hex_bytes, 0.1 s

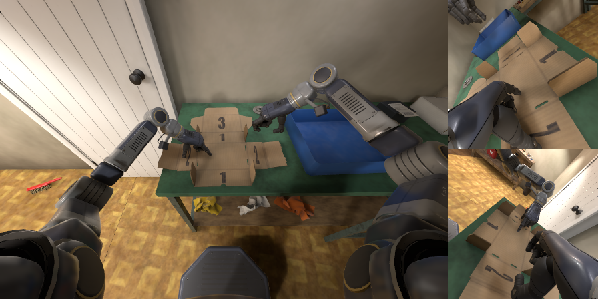R 161 400 420, -7 100 0, -100 -7 3, 30, tips 16 16 107, 16 78 107, 6 44 74, -10 40 66, -22 39 59. L -125 540 421, 1 100 0, -99 1 -10, 72, tips 15 11 123, 15 -107 123, 6 -44 74, -10 -40 66, -22 -39 59. Base. Head 0 50. Camera 553, 0 77 64, 100 0 0

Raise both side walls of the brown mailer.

800800800800800800B188008008008008008008008008008008008008008008007F88447FF8047FD8194038008008007FC80C808800800800800800800800800800800800800800800
